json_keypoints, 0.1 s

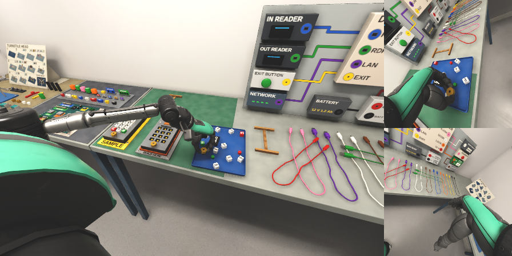R 289 -398 362, -1 1 -100, 94 -34 -1, 96, tips 15 -12 123, 21 106 124, 4 106 125, -13 107 122, -28 104 102. L 446 236 73, -1 -1 -100, -84 55 0, 16, tips 15 -31 124, 24 -61 125, 7 -61 125, -10 -40 60, -21 -39 54. Base. Camera 97 47 505, 64 43 -64, 54 -84 -3
{"right": {"points": [290.0, -399.0, 482.4, 234.2, -378.7, 363.1, 343.4, -417.7, 361.7], "thumb": [15.0, -12.0, 123.1], "index": [21.1, 105.7, 124.2], "middle": [4.0, 106.3, 125.3], "ring": [-12.5, 106.7, 121.6], "little": [-28.1, 104.4, 102.2]}, "left": {"points": [446.9, 236.6, 193.1, 430.9, 245.3, 73.2, 460.6, 225.8, 73.1], "thumb": [15.4, -30.9, 124.2], "index": [24.3, -61.3, 125.3], "middle": [6.7, -61.5, 125.5], "ring": [-9.8, -39.9, 60.3], "little": [-21.0, -39.4, 54.0]}, "base": [0.0, 0.0, 0.000]}

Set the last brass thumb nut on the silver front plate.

{"right": {"points": [289.9, -398.8, 482.4, 234.1, -378.5, 363.1, 343.3, -417.5, 361.8]}, "left": {"points": [461.0, 273.6, 201.9, 449.5, 274.3, 82.0, 469.3, 268.7, 81.8], "thumb": [16.9, -44.1, 120.2], "index": [22.9, -54.5, 123.3], "middle": [6.3, -53.4, 122.3], "ring": [-9.9, -40.1, 58.7], "little": [-20.7, -39.7, 53.0]}}
